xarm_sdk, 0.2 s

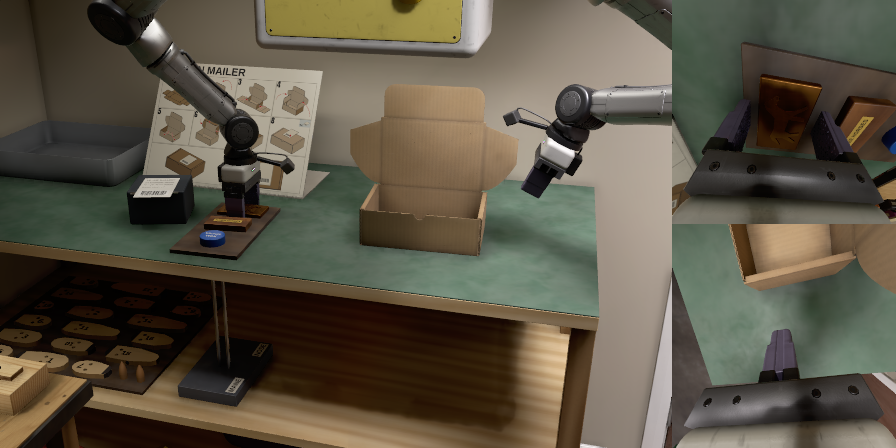R 334 -221 971, -2 42 -91, 100 3 0, 0. L 351 380 862, 0 0 -100, -100 -3 0, 76. Base. Camera -1067 -268 1468, 88 27 -39, 29 -96 -1
right.set_servo_cartesian([334.2, -221.1, 971.4, -179.8, -25.0, 91.8])
right.set_gripper_position(0)
left.set_servo_cartesian([350.9, 379.5, 862.4, 179.9, -0.1, -88.1])
left.set_gripper_position(684)
base.move(0.0, 0.0, 0.0)

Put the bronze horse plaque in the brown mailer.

right.set_servo_cartesian([334.1, -221.0, 971.3, -179.8, -25.0, 91.8])
left.set_servo_cartesian([350.8, 379.9, 863.0, 179.9, -0.1, -88.1])
left.set_gripper_position(431)
